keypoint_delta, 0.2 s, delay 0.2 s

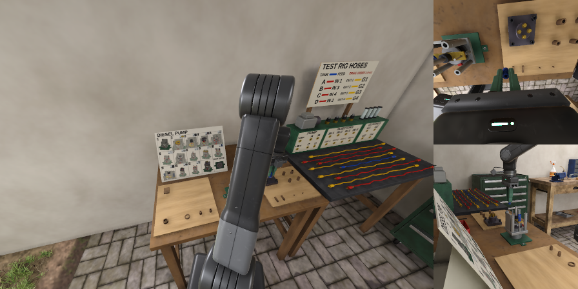R 276 545 564, 1 100 0, 97 -1 25, 13. Base. Camera 700, 0 55 84, 100 0 0

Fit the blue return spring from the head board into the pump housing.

R416486504513500502488500496 B500500500
